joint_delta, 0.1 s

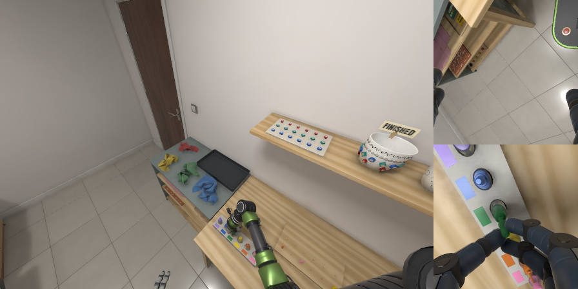R joints -9 0 86 32 -95 73, 440 -123 905, 7 -10 -99, 43 -89 12, 0, tips 0 -8 144, 12 8 147, -12 1 144. L joints -6 -56 137 0 -92 1, 166 212 1011, 48 -5 -88, -87 8 -48, 126, tips 0 75 145, 12 -74 147, -12 -74 147. Torso joints 829. Base. Camera 115 -3 1845, 76 -3 -65, -4 -100 0

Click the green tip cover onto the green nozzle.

R498501478497521489500t500508497i500488495m500498499
